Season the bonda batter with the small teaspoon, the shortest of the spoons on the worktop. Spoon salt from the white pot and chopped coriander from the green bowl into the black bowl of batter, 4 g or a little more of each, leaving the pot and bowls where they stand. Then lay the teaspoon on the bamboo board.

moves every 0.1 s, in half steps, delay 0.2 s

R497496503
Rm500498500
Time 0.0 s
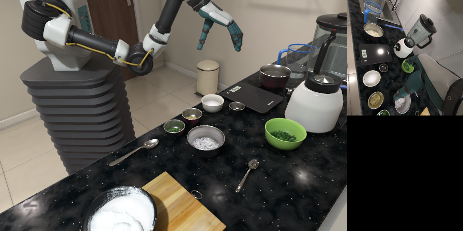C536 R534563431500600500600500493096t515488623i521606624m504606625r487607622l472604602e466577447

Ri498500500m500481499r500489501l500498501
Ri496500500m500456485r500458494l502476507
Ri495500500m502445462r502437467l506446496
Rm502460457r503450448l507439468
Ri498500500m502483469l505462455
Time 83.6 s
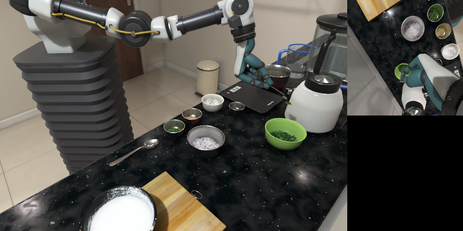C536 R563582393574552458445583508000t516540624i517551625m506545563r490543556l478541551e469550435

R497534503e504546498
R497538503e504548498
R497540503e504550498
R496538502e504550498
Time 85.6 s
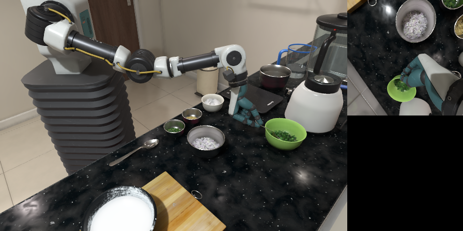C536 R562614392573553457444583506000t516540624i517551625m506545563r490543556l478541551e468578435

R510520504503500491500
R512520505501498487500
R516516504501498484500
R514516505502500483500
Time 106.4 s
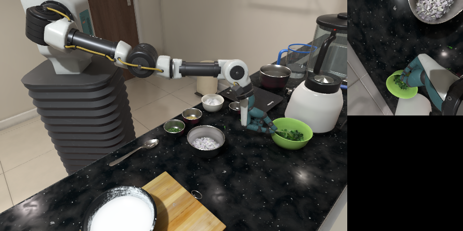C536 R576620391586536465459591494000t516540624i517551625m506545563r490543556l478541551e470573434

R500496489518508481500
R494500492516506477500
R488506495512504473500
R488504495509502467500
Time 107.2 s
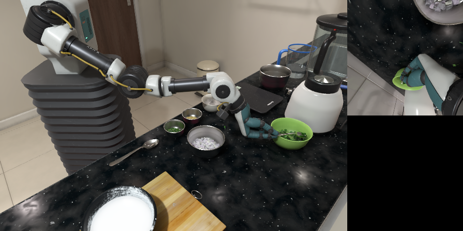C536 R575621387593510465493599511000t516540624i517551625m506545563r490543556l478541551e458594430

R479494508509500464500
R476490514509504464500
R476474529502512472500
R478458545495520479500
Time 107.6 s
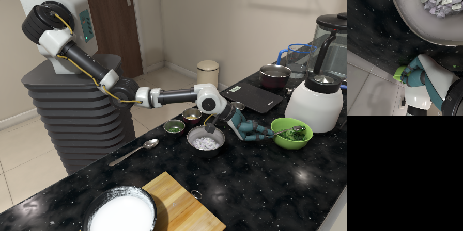C536 R571621388593489464518597516000t516540624i517551625m506545563r490543556l478541551e448604429

R486464539492516488500
R492482520
hold
hold
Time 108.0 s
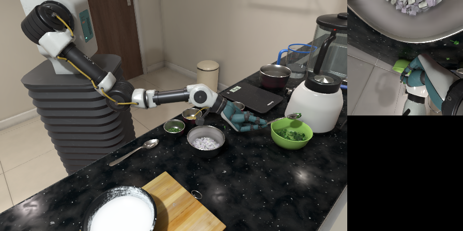C536 R568615394587479456528595511000t516540624i517551625m506545563r490543556l478541551e445608436

hold
hold
hold
hold
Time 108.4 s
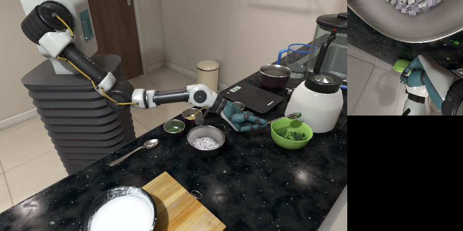C536 R568615394587479456528595511000t516540624i517551625m506545563r490543556l478541551e445608436

R499496501
hold
hold
hold
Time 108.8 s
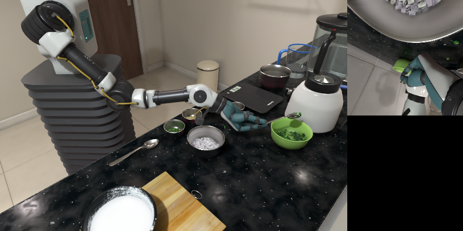C536 R568615394587479456528595511000t516540624i517551625m506545563r490543556l478541551e445608436

hold
hold
hold
R496486499496502513500
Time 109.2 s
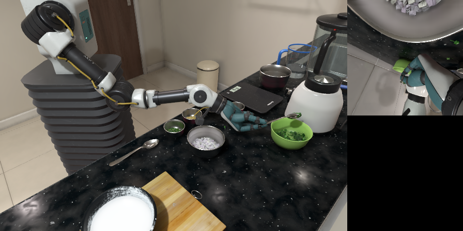C536 R568615394587479456528595511000t516540624i517551625m506545563r490543556l478541551e445608436

R496478496490502526500
R496470496487502534500
R494474495487500537500t504522490
R497470494487500537500
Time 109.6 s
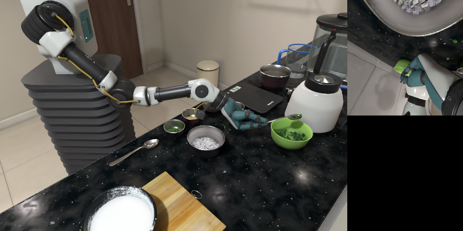C536 R567613393589489456514599505000t516540624i517551625m506545563r490543556l478541551e448605436

R497472494487502537500
R497472494486502536500
R496472496487502534500
R495472493487502534500
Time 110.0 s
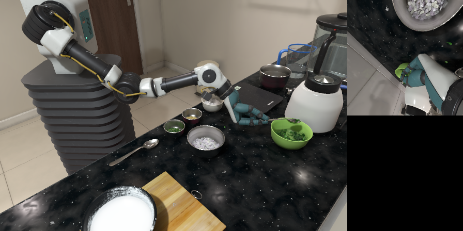C536 R567609391589508456489599496000t516540624i517551625m506545563r490543556l478541551e455598437

R497472494487502537500
R497474494487502537500
R497476494486502536500
R498490493484496532500
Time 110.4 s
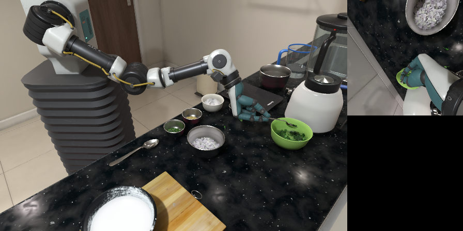C536 R566605390584526453464592487000t516540624i517551625m506545563r490543556l478541551e463588437

R501506493480490528500
R504524493480486522500
R505530494482484516500
R504528496488490513500
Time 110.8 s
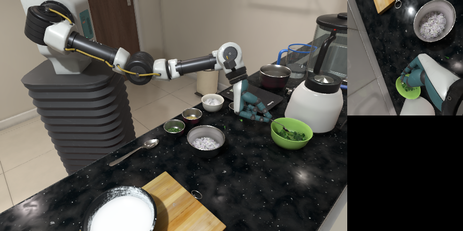C536 R567606388581537454448581473000t516540624i517551625m506545563r490543556l478541551e467580437

R504524498493496510500
R507520501496498507500
R509524505494496503500
R510522510488492492500
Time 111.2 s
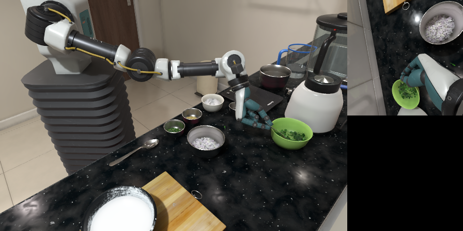C536 R568613387580540455443575465000t516540624i517551625m506545563r490543556l478541551e469576437

R509522514487490482500
R511520518488490478500
R512516522491492481500
R512512525495496482500
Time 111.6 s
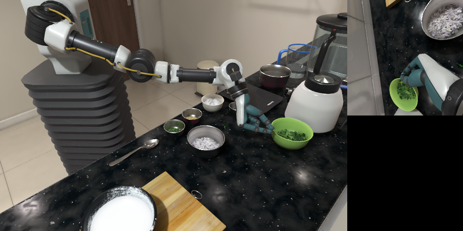C536 R571617389586529457452576456000t516540624i517551625m506545563r490543556l478541551e467581438

R512508528501500484500
R512504528502502486500
R512502531505502486500
R511500529512506484500
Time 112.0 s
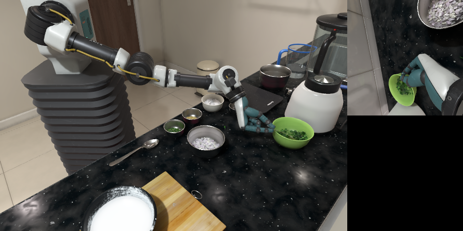C536 R575620394589519458461581455000t516540624i517551625m506545563r490543556l478541551e467582440

R508496527519510482500
R502494521525512479500
R496496516527512476500
R492498514527512476500
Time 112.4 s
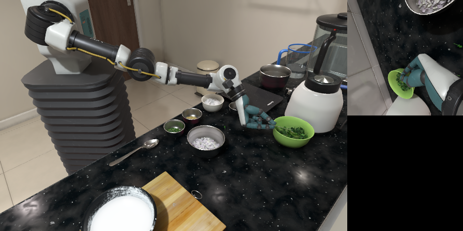C536 R577620399588514454469589467000t516540624i517551625m506545563r490543556l478541551e467580442

R492500512527510476500
R490502510527510473500
R490504505526508472500
R490504505526508472500
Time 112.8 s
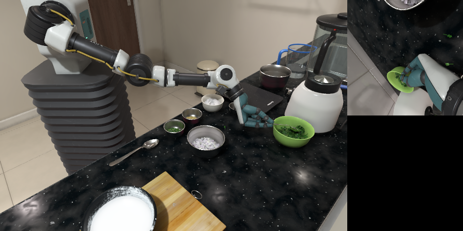C536 R576621401586508450484598488000t516540624i517551625m506545563r490543556l478541551e463587443

R489504503524508474500
R486500501522506471500
R480496498517502467500
R477488492513498466500
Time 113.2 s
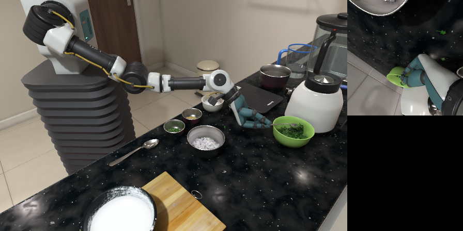C536 R574622401584501446503600506000t516540624i517551625m506545563r490543556l478541551e458595442

R475480485507494466500
R478470471499486472500
R479466461491480478500
R486472471490484488500
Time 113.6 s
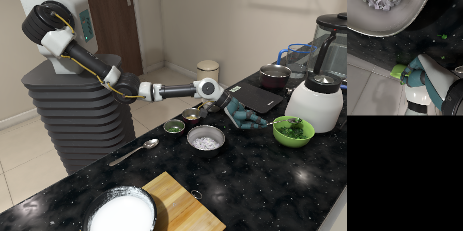C536 R569618398585485449524596513000t516540624i517551625m506545563r490543556l478541551e448605440

R494486489
hold
hold
hold
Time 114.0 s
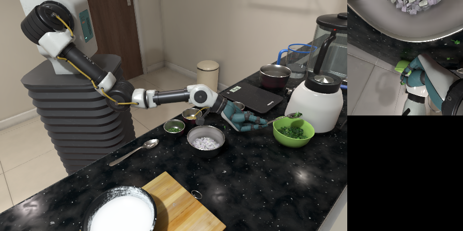C536 R568615394587479456529595511000t516540624i517551625m506545563r490543556l478541551e445608436

hold
hold
hold
hold
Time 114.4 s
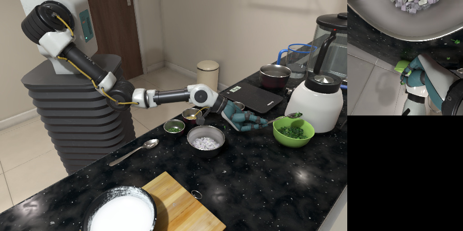C536 R568615394587479456528595510000t516540624i517551625m506545563r490543556l478541551e445608436

hold
R474486495500510500500
R447476489501522501500
R420466483503532500500
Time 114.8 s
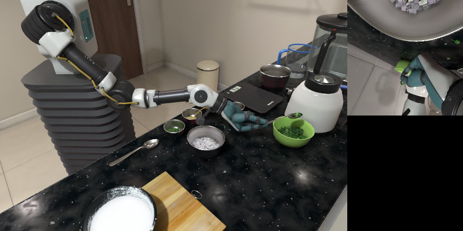C536 R567614393586479454528595510000t516540624i517551625m506545563r490543556l478541551e444608436

R406458478503538500500
R394456473503544500500
R388456467504548501500
R385464462503552500500
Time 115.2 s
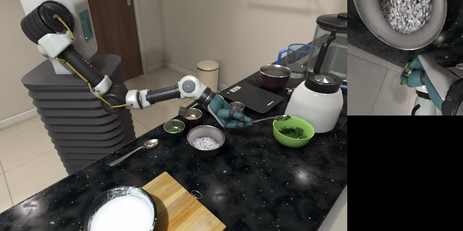C536 R549608388573481434529595505000t516540624i517551625m506545563r490543556l478541551e436614439

R384474458501554501500
R384484452500556500500
R385490448499556499500
R385496445499556499500
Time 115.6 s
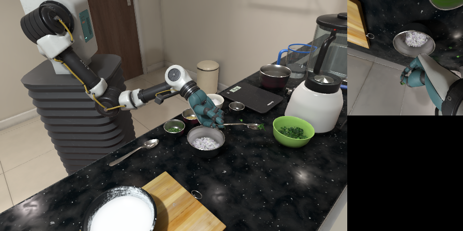C536 R525603378545483412529596496000t516540624i517551625m506545563r490543556l478541551e430617439

R386496444500556500500
R387500439500558500500
R390504436499558499500
R394512429499556499500
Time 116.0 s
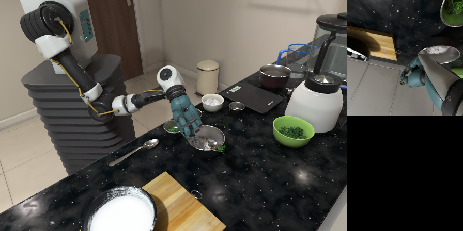C536 R498603364505483402525596484000t516540624i517551625m506545563r490543556l478541551e425619431

R398516425500554500500
R401518422501556496500
R405520426502554489500
R430514440503542467500
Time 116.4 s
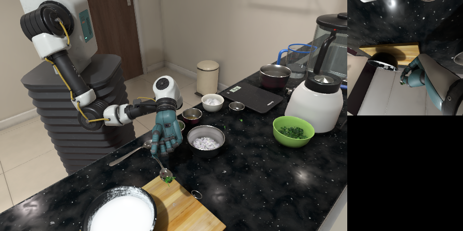C536 R479606351473483405519595477000t516540624i517551625m506545563r490543556l478541551e421617415

R457508461502528442500
R487502482501514425500
R501498496500504418500
R510496501498500417500
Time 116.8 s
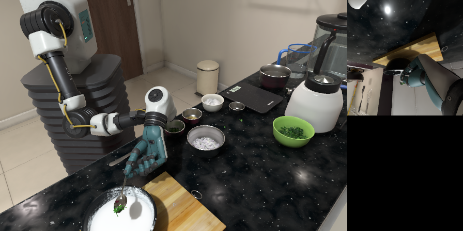C536 R469610342450499414545585473000t516540624i517551625m506545563r490543556l478541551e414614402

R509494503498498417500
R507492501497500418500
R504490501497500418500
R503490503498500417500
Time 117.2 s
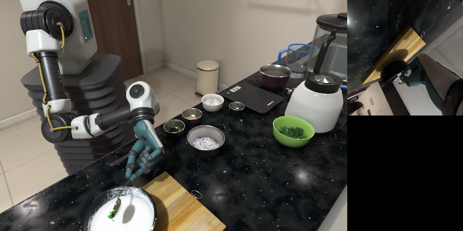C536 R471611341457526413584546472000t516540624i517551625m506545563r490543556l478541551e399611393

R500490503498498417500
R500490503498500419500
R502492504499500428500
R502494504500500453500
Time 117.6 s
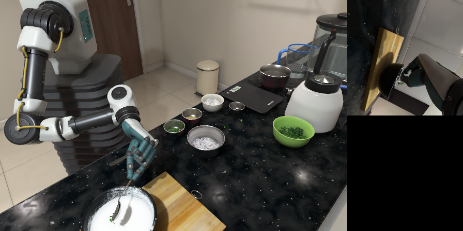C536 R472610341478544413596493473000t516540624i517551625m506545563r490543556l478541551e381600381

hold
hold
R501498501500500500500
R501498501
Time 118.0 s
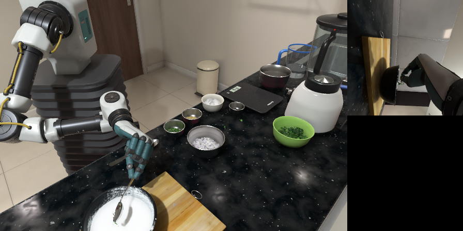C536 R472609342488548413592473473000t516540624i517551625m506545563r490543556l478541551e377596378

Rt503522491
hold
hold
hold
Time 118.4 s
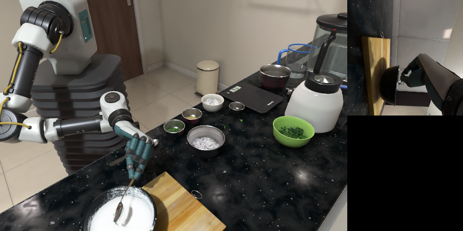C536 R472610342488548413592473473000t515540624i517551625m506545563r490543556l478541551e377595378

R503498503
hold
hold
hold
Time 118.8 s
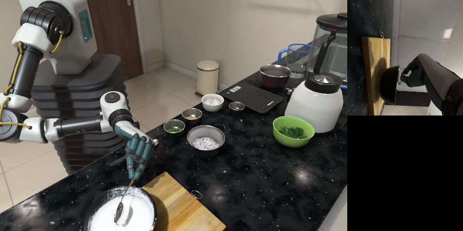C536 R472610342488548413592473473000t515540624i517551625m506545563r490543556l478541551e377596378

R496490502498500473500
R492484503495498444500
R489480503496496428500
R490480505500496429500
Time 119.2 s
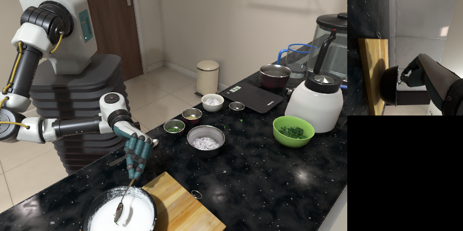C536 R472608341497548412586457473000t515540624i517551625m506545563r490543556l478541551e374591375

R494486503501498452500
hold
R503496503500500494500
hold
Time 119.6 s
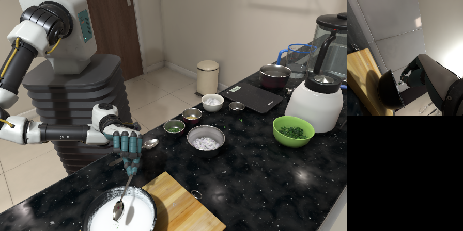C536 R471606342515546412567430475000t515540624i517551625m506545563r490543556l478541551e370586373

hold
hold
hold
hold
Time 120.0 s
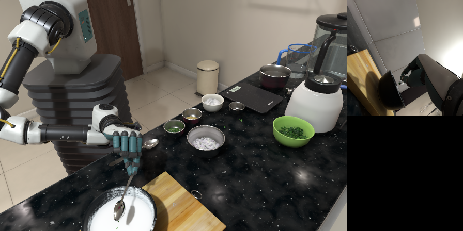C536 R471606342515546412567430475000t515540624i517551625m506545563r490543556l478541551e371586373

hold
hold
hold
hold
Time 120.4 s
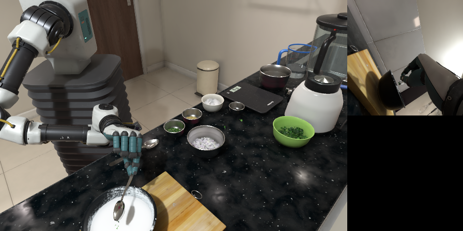C536 R471606342515546412567430475000t515540624i517551625m506545563r490543556l478541551e370586373

R506502503501502531500
R510508501502502562500
R511506502502502578500
R509506503500502576500
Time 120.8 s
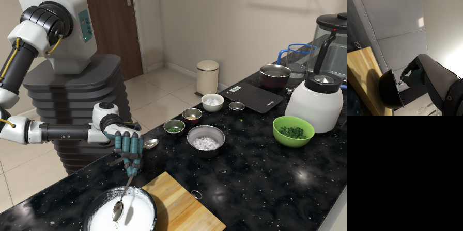C536 R472607341505549413579445474000t515540624i517551625m506545563r490543556l478541551e372587373

R509506503500502576500
R506504503502500578500
R503502503502500581500
R500502503500500585500
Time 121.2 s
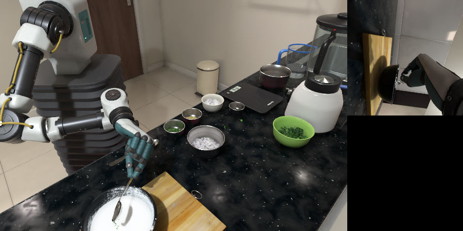C536 R472609341478545413596493472000t515540624i517551625m506545563r490543556l478541551e382599380

R500504503501500588500
R497502503502500592500
R494500503502500592500
R489498503502498595500
